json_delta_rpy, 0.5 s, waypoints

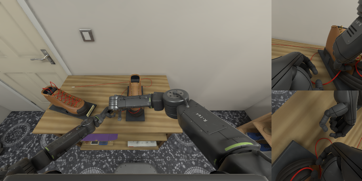R 482 56 90, 26 -69 -67, 36 72 -60, 6, tips 14 26 90, 15 53 91, 5 37 62, -9 34 55, -18 33 50. L 476 146 57, 21 -80 -56, -98 -18 -12, 6, tips 14 -26 90, 15 -53 92, 5 -37 62, -9 -33 56, -18 -33 50. Base. Head 0 50. Camera 131 2 714, 64 0 -77, 0 -100 0

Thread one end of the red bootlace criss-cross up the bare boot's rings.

{"right": {"position": {"x": 2.9, "y": -9.9, "z": -8.4}, "rotation": {"roll": -0.1, "pitch": 0.0, "yaw": 0.0}, "thumb": {"thumb_x": 0.0, "thumb_y": 0.2, "thumb_z": -0.1}, "index": {"index_x": -0.7, "index_y": -0.8, "index_z": -0.1}, "middle": {"middle_x": -0.4, "middle_y": 0.1, "middle_z": -0.3}, "ring": {"ring_x": 0.0, "ring_y": -0.1, "ring_z": 0.0}, "little": {"little_x": 0.2, "little_y": 0.1, "little_z": 0.0}}, "left": {"position": {"x": 0.1, "y": 0.1, "z": 0.0}, "thumb": {"thumb_x": 0.1, "thumb_y": -0.1, "thumb_z": 0.0}, "middle": {"middle_x": 0.0, "middle_y": -0.1, "middle_z": -0.2}, "ring": {"ring_x": -0.1, "ring_y": 0.0, "ring_z": 0.0}, "little": {"little_x": 0.1, "little_y": -0.1, "little_z": -0.2}}, "head": {"pan": -0.1, "tilt": 0.0}}
